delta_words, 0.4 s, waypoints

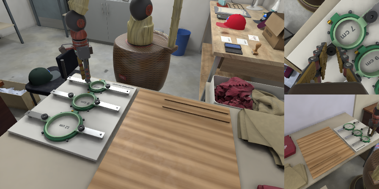R -266 491 717, 0 100 0, 53 0 -85, 23. Base. Camera 559, 3 64 77, 100 -4 0

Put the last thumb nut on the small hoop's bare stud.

R left 2 down 2 near 3 close 6 B500500500
